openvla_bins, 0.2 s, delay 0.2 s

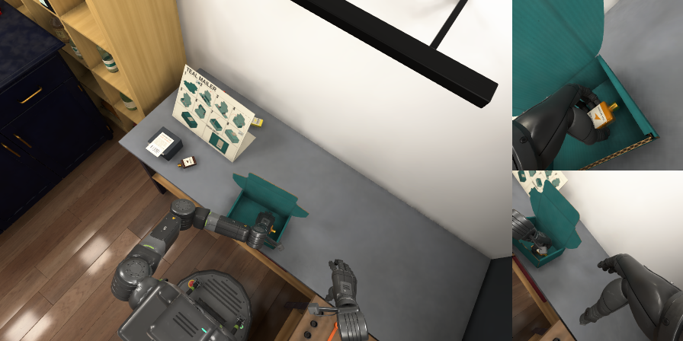R 249 370 1000, -6 30 95, 23 -92 31, 96, tips 15 -12 123, 21 104 125, 4 106 125, -13 107 122, -28 104 103. L 47 261 1373, -8 40 91, -47 79 -39, 50, tips 16 -15 125, 21 -79 125, 4 -79 125, -13 -76 121, -27 -76 109. Base. Camera 1374, 8 -40 -91

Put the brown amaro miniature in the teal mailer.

128 128 128 128 128 128 255 128 128 128 128 128 128 128 128 128 128 128 128 128 128 128 128 128 128 128 128 128 159 128 128 128 128 128 128 128 128 128 128 128 128 127 127 128 128 128 128
